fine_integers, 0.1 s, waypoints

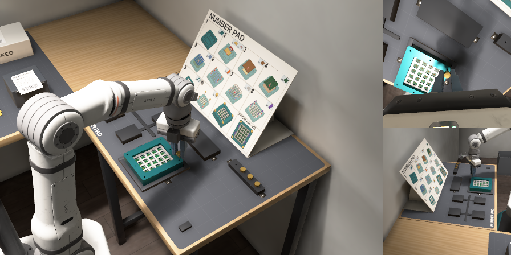R 428 185 66, 0 0 -100, 73 -68 0, 14. Camera 134 -634 985, 27 67 -69, 93 -38 0
42842,18455,6595,28810,12474,-3,1445

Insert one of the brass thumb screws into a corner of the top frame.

42837,18304,5998,28747,12677,-7,718
